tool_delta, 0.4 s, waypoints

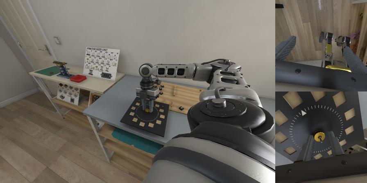R 55 361 361, 7 97 -23, 78 -20 -59, 33. L -425 111 -88, 0 100 0, 66 0 75, 110. Base. Head -49 34. Camera 428, 0 57 82, 100 0 0

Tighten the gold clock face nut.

R500499501508514406499 L500500500 B500500500
